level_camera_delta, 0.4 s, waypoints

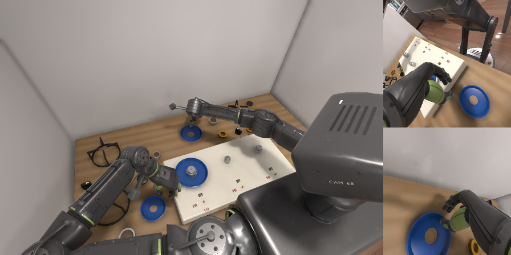R 33 752 720, 0 100 0, 15 0 99, 21, tips 15 29 124, 23 65 125, 6 65 125, -10 40 66, -22 39 59. L -71 688 290, -13 99 0, -99 -13 5, 21, tips 15 -29 124, 24 -65 125, 6 -65 125, -10 -41 66, -22 -39 60. Base. Camera 799, 3 74 67, 100 -3 0

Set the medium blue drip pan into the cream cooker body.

R500500500t500500501i500500500m500500500r500500500l500500499 L485529461498554488501t500500500i500500500m500500500r500500500l500500499 B500500500
